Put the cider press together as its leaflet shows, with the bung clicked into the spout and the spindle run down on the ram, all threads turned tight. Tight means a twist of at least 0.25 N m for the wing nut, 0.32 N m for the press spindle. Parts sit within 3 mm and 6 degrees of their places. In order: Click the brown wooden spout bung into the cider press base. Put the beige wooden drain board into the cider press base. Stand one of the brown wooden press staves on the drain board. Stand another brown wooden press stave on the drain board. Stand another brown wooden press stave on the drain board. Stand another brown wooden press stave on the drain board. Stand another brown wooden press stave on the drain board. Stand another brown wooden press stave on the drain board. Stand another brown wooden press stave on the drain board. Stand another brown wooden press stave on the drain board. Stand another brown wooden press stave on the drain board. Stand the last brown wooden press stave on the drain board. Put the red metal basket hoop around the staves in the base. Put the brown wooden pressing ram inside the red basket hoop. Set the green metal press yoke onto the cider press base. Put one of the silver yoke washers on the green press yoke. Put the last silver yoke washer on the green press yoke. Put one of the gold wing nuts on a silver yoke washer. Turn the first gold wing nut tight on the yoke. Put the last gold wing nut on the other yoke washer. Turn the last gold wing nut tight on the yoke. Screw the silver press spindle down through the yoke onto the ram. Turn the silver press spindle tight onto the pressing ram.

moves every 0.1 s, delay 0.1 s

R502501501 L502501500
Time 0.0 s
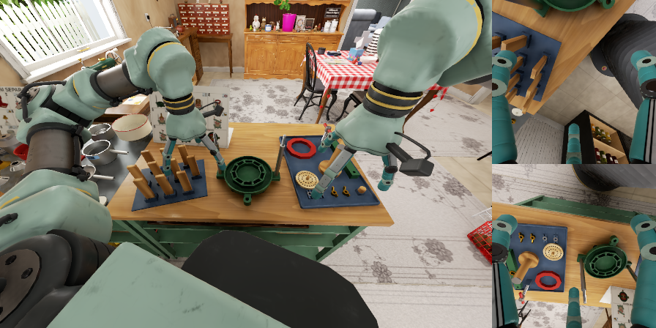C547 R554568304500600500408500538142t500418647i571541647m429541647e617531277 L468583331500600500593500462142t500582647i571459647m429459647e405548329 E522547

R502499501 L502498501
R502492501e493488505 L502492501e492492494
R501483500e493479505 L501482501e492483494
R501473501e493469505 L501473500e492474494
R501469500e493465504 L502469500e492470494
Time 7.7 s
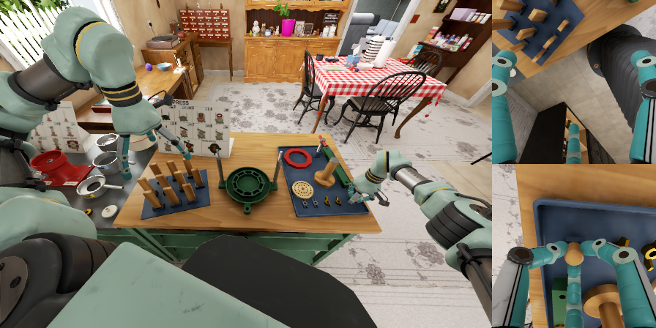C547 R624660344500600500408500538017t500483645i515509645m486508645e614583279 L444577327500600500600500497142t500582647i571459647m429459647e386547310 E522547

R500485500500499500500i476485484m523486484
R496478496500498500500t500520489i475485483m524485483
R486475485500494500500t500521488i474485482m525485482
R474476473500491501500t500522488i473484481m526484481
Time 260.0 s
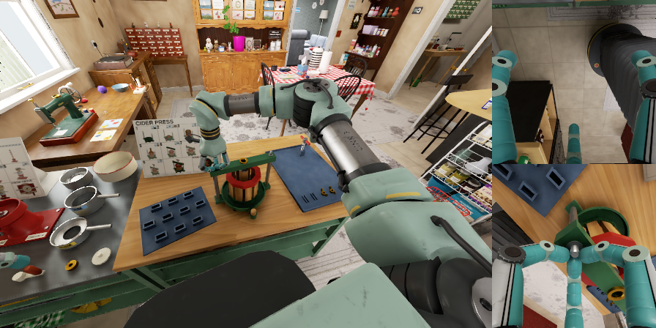C543 R477612359501600501574499567005t500485632i512508632m498501631e548542343 L394579257500600500574500567142t500582647i571459647m429459647e365548204 E478543

hold
hold
R502503500t500501499m498501500
Rt500497500i502500499m491505501
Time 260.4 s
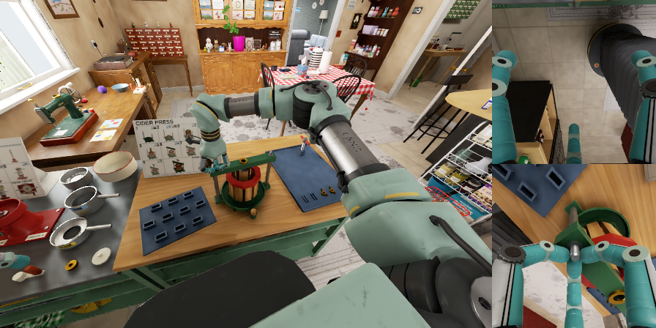C543 R477613359501600501574499567005t500486632i512508632m498501631e548543343 L394579257500600500574500567142t500582647i571459647m429459647e365548205 E478543

Rt500492501i507503500m484509502
Rt500491502i509504501m484509502
Rt500491502i508504501m488507501
Rt500493502i506503501m491505501
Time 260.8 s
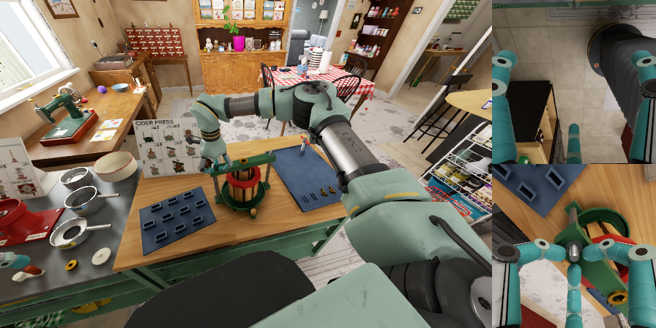C543 R477613360501600501574499567025t500480632i518511632m484510632e548543343 L394579257500600500574500567142t500582647i571459647m429459647e365548205 E478543

Rt500494502m494503501
Ri503501501m495502501
R502501499t500496502
R502498499m498501501
R502493499t500502500i499499499m501499499
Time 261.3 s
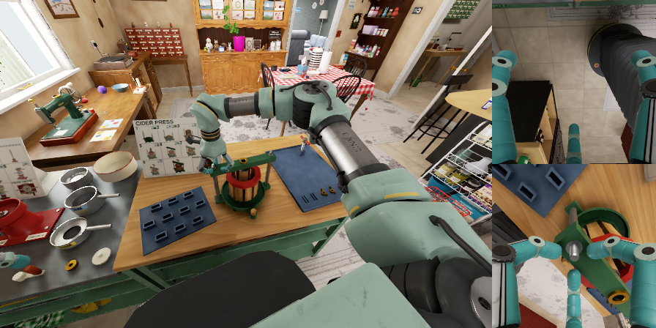C543 R477613360501600501574499567036t500475632i522513632m477513632e548543343 L394579257500600500574500567142t500582647i571459647m429459647e365548205 E478543

R502487499t500505498i495497497m506497497
R502484499t500506498
R502485499i496498499m504498499
R502491499t500498501i501501502m499501502
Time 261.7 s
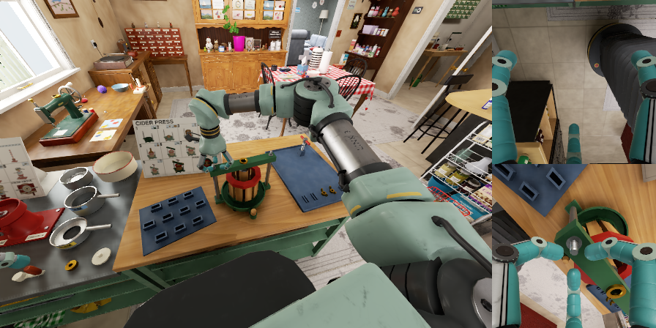C543 R477610359501600501574499568028t500478631i519511630m480511630e548541342 L394579256500600500574500567142t500582647i571459647m429459647e365548204 E478543

hold
hold
hold
R502500499t500499501i501501501m499500501
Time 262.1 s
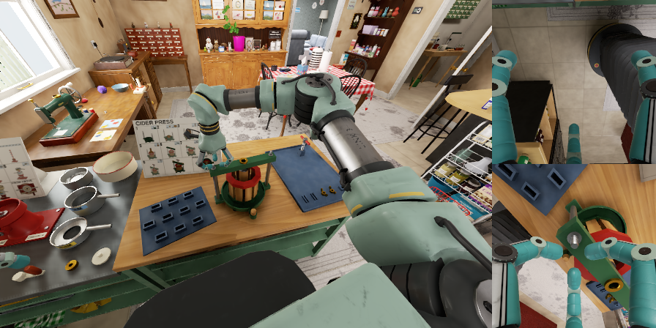C543 R477607359501600501574499567031t500476632i520511632m480512632e548539342 L394579257500600500574500567142t500582647i571459647m429459647e365548204 E478543

R502500499t500493506i506504505m495503505
Rt500475515i522513515m478512515
Rt500459515i534520515m466520515
Rt500456507i539522508m461522508
Rm474515501
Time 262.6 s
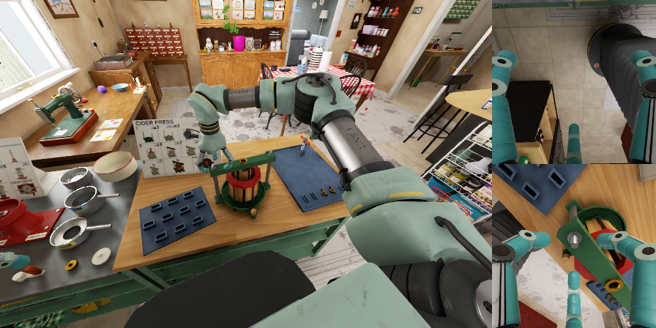C543 R477607359501600501574499567080t500451648i541524647m459523647e548539342 L394579257500600500574500567142t500582647i571459647m429459647e365548204 E478543

Rt500485497
Rt500493498i508505498m492505498
Rt500495499
hold
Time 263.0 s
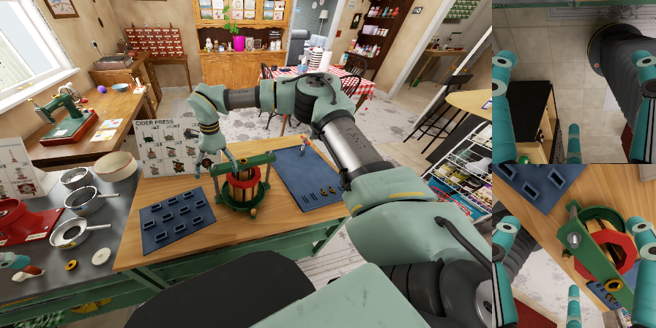C543 R477607359501600501574499567141t500421647i568539648m433539648e548539342 L394579256500600500574500567142t500582647i571459647m429459647e365548204 E478543

hold
R509499500t500506500i497498500m503498500
R519496501500501500500t500513500i490494500m510494500
R537491503500503500500t500512500
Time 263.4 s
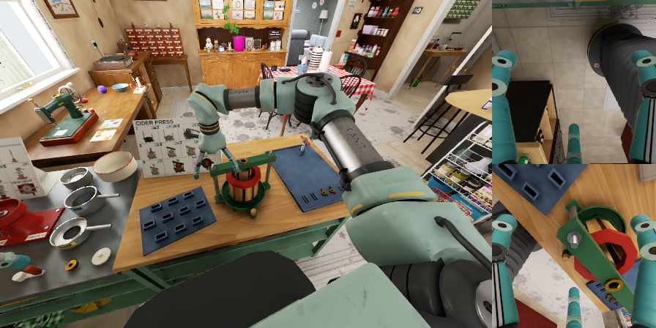C543 R477607359501600501574499568142t500419647i570540647m430540647e549539342 L394579256500600500574500567142t500582647i571459647m429459647e365548204 E478543

R552486505500505500500t500509499i491495499m508495499
R567484507500506500500t500506499i491495499m509495499
R575484508500506500500t500505500i491495500m509495500
R580489508499506500500t500505500i490494500m510494500
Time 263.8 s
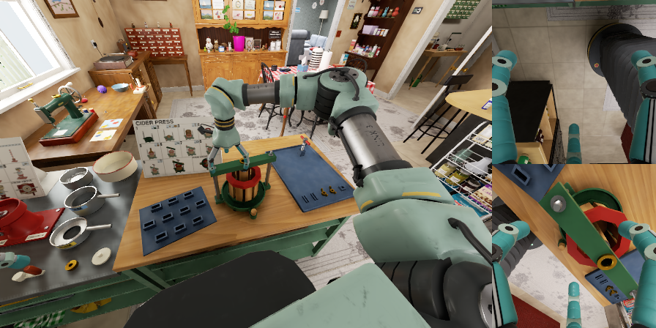C543 R491603361501600501577499564116t500434646i557533647m443533647e563536342 L394579256500600500574500567142t500582647i571459647m429459647e365548204 E478543

R581493508499507500500t500507500i490494500m510494500
R581498508499507500500t500508500i490494500m510494500
R581501508500507500500t500508500i490494500m510494500
R579508507500507500500t500508500i490494500m510494500
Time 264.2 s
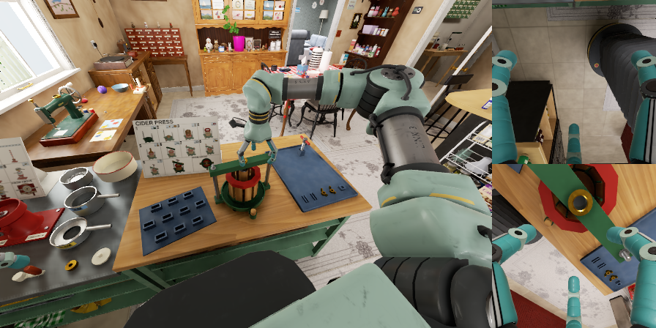C543 R517600363500600501581499558092t500442646i545526647m455526647e585535337 L394579257500600500574500567142t500582647i571459647m429459647e365548204 E478543

R577516507500507500500t500508500i490494500m510494500
R573528507500507500500t500508500i489494500m511494500
R569538507500507500500t500512500i489494500m511494500
R566546507500507500500t500512500i490494500m510494500
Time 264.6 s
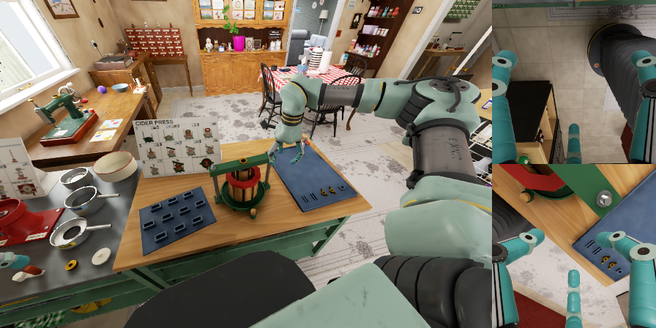C543 R542604366500600501586500552066t500452646i533519647m467519647e605539328 L394579257500600500574500567142t500582647i571459647m429459647e365548204 E478543

R564550507500507500500t500512500i495497500m505497500
R564552506500506500500t500512500i496498500m504498500
R564553506500506500500t500501500i497499499m503499499
R564553506500507500500t500503499i493496498m507496498
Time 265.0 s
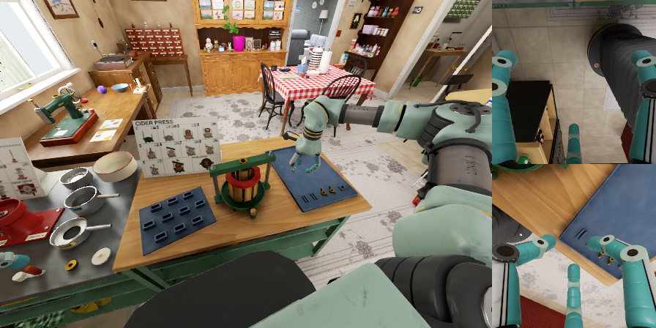C543 R563619368500600500589500545042t500468647i524514647m476514647e617548321 L394579257500600500574500567142t500582647i571459647m429459647e365548204 E478543

R563553506500507500500t500502500i500499500m501500500
R563552507500507500500t500505499i497498499m503498499
R562552507500506500500t500502501i503502501m497501501
R556549506500506500500t500501500i499500500m500499500
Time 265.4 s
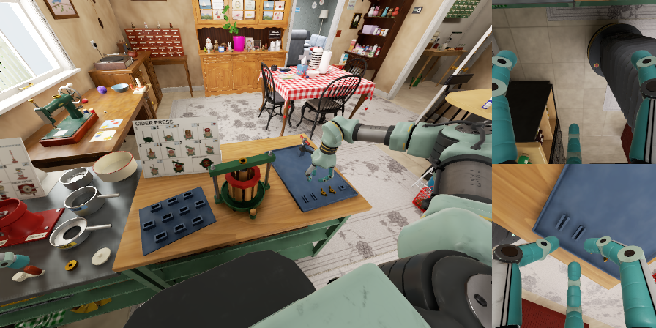C543 R581634370500600500592500538035t500470646i520511646m480512646e623556315 L394579257500600500574500567142t500582647i571459647m429459647e365548204 E478543

R549545505500505500500t500503499i496498498m504498498
R535536503t500502500i502501500m498501500
R522526502501502500500i503502501m497502501
R511515501
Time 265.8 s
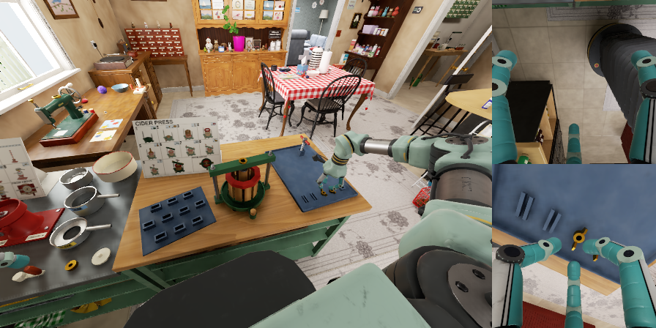C543 R600651372500600500595500532030t500474646i519511645m481511645e624561314 L394579257500600500574500567142t500582647i571459647m429459647e364548204 E478543

R505507501
hold
hold
R501505501
R500510501
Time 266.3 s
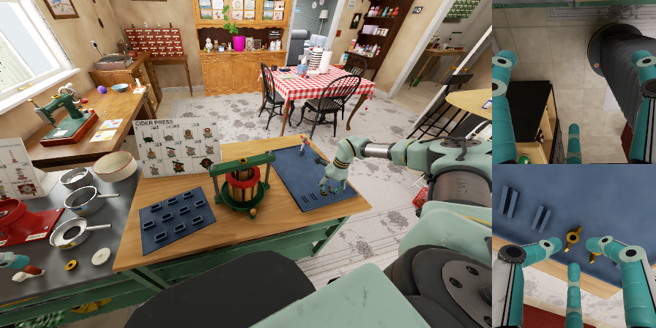C543 R603654372500600501595500531036t500474646i522513646m478513646e624563314 L394579257500600500574500567142t500582647i571459647m429459647e365548204 E478543

R499517502
R499522502
R499524502
R500523502500501500500
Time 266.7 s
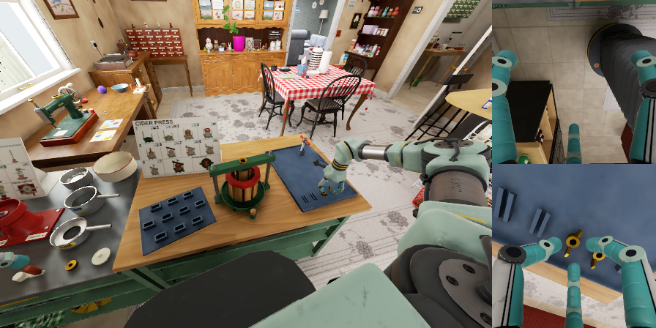C543 R602658372500600501595500531036t500474646i522513646m478513646e622565316 L394579257500600500574500567142t500582647i571459647m429459647e364548204 E478543

R501519501
R502514500
R501509500
hold
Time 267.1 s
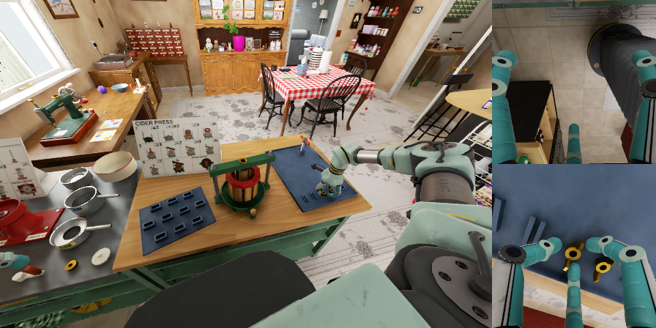C543 R602664373500600501595499530036t500474646i522513646m478513646e620568317 L394579257500600500574500567142t500582647i571459647m429459647e365548204 E478543

hold
hold
hold
Rt500508500i493496500m507496500
Rt500511500i490494500m510494500
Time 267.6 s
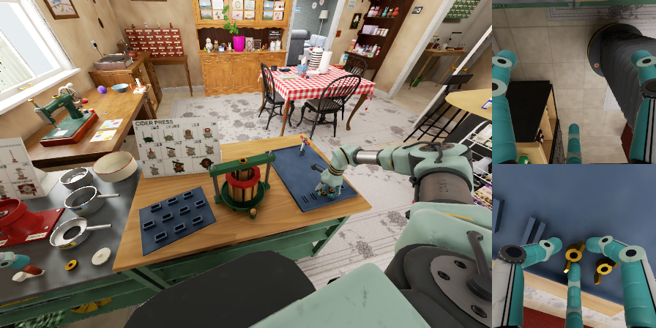C543 R602665373500600501595499530035t500474646i522513646m478513646e620568318 L394579257500600500574500567142t500582647i571459647m429459647e365548204 E478543

Rt500502499i498499499m502499499
Rt500505498i493496497m507496497
Rt500508497i489493495m511493495
Rt500510497i488493495m512493495
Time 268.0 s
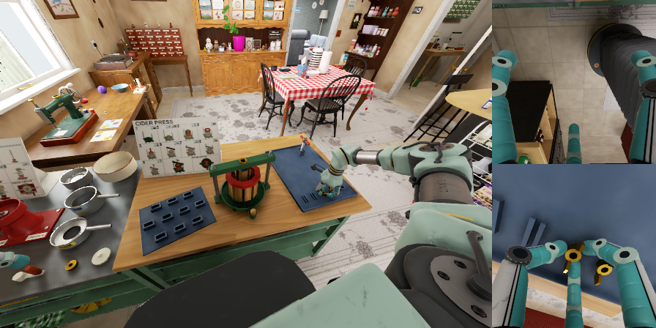C543 R602665373500600501595499530018t500482645i514508645m485509645e620568318 L394579257500600500574500567142t500582647i571459647m429459647e365548204 E478543

R502500501
R502496501
R497486500500499500500m510493495
R488474499500498500500e505479498
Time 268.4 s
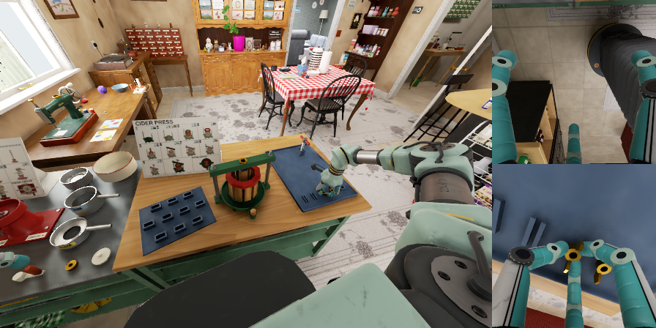C543 R602664373500600501595499530016t500483646i513507645m486509645e620568317 L394579257500600500574500567142t500582647i571459647m429459647e365548204 E478543

R475463497500497500500
R462454496499496501500
R452450495499495500500
R446447495499494500500
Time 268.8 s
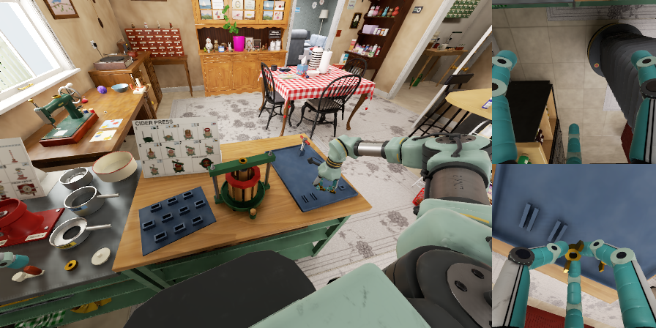C543 R595654372500600501594499533016t500483646i513507645m486508646e622562316 L394579257500600500574500567142t500582647i571459647m429459647e364548204 E478543

R443446495500493500500
R442446495500493500500
R442446494500493500500
R441446494499493500500
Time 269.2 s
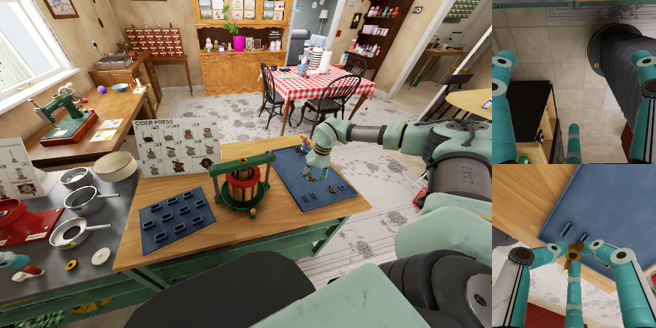C543 R574633370500600501591499541016t500483646i513507645m486508646e620555318 L394579257500600500574500567142t500582647i571459647m429459647e365548204 E478543

R442446494499493501500
R442446494499493501500
R441447494500494501500e456465526
R440450493500494500500
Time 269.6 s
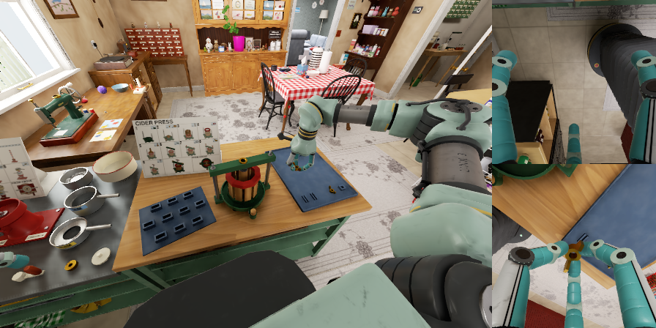C543 R554615368500600500588500548016t500483646i513507645m486508646e613547324 L394579257500600500574500567142t500582647i571459647m429459647e365548204 E478543

R437458493500494500500
R433469492499493500500
R428481492499493500500
R424491492500493500500t500509496m509492495
